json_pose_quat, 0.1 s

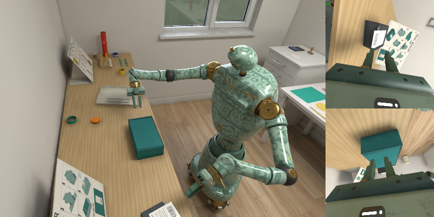R 635 -284 144, 11 64 -76, -99 17 -1, 25. L 659 364 141, 88 5 -47, 47 4 88, 30. Base. Camera 1017 703 972, -39 -68 -62, -89 45 6
{"right": {"position": [0.635, -0.284, 0.144], "rotation": [0.265, -0.607, 0.716, 0.220], "gripper": 0.025}, "left": {"position": [0.659, 0.364, 0.141], "rotation": [0.354, 0.585, 0.629, 0.371], "gripper": 0.030}, "base": [0.000, 0.000, 0.000]}

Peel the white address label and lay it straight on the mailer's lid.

{"left": {"position": [0.664, 0.364, 0.133], "rotation": [0.366, 0.578, 0.622, 0.381]}}
